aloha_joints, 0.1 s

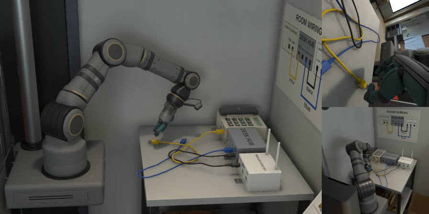R joints -53 47 -33 80 -164 -102 -50, 365 190 44, -34 20 -92, -51 -86 0, 15, tips 14 20 90, 14 59 92, 5 36 62. Torso joints 517. Base. Camera 220 -1265 767, 9 92 -39, 100 -9 2
[-0.933, 0.819, -0.583, 1.399, -2.861, -1.784, -0.874, 0.19, 0.014, 0.020, 0.090, 0.014, 0.059, 0.092, 0.005, 0.036, 0.062, 0.517, 0.000, 0.000, 0.000]

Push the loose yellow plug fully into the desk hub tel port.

[-0.937, 0.823, -0.584, 1.405, -2.849, -1.779, -0.862, 0.19, 0.013, 0.020, 0.090, 0.014, 0.059, 0.091, 0.005, 0.036, 0.063, 0.517, 0.000, 0.000, 0.000]
